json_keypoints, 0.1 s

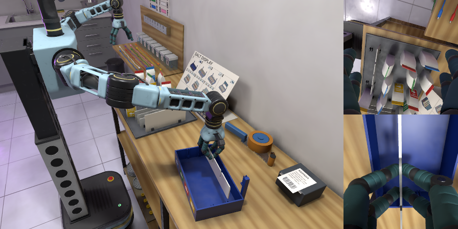R 472 -582 133, -1 -4 -100, -98 22 0, 0, tips 19 -6 130, 19 6 131, -19 6 130, -19 -6 130. L 420 379 311, 0 0 -100, 97 24 0, 112, tips 19 66 131, 19 -66 131, -19 -66 131, -19 66 131. Base. Camera 61 -1099 768, 35 74 -57, 90 -44 -1
{"right": {"points": [473.8, -577.6, 253.3, 482.0, -584.3, 133.4, 462.5, -579.9, 133.5], "thumb": [18.6, -6.3, 130.0], "index": [18.6, 6.0, 131.1], "middle": [-18.6, 6.2, 130.0], "ring": [-18.6, -6.2, 130.4]}, "left": {"points": [420.2, 378.1, 431.4, 484.0, 394.6, 311.4, 356.2, 362.5, 311.5], "thumb": [18.6, 66.1, 131.0], "index": [18.6, -66.1, 131.0], "middle": [-18.6, -66.2, 131.0], "ring": [-18.6, 66.1, 131.0]}, "base": [0.0, 0.0, 0.000]}

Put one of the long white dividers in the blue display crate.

{"right": {"points": [473.8, -576.9, 249.9, 481.8, -583.9, 130.0, 462.3, -579.5, 130.1], "thumb": [18.6, 16.9, 115.2], "index": [18.6, -29.8, 103.6], "middle": [-18.6, -26.3, 105.2], "ring": [-18.6, 28.0, 104.5]}, "left": {"points": [420.0, 378.4, 431.4, 483.7, 394.9, 311.4, 356.0, 362.8, 311.4], "index": [18.6, -66.2, 131.0]}, "base": [0.0, -0.1, 0.000]}
